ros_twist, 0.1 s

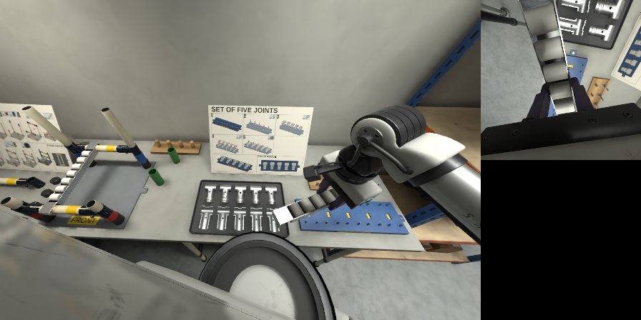R 488 -137 241, 3 -4 -100, 79 61 0, 36. Base. Camera 243 22 620, 61 19 -77, 29 -96 0

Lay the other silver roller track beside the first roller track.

twist: {linear: {x: 0.004, y: 0.000, z: 0.001}, angular: {x: 0.00, y: 0.00, z: 0.00}}
gripper: {position: 0.023}
cmd_vel: {linear: {x: -0.001, y: 0.033}, angular: {z: 0.09}}
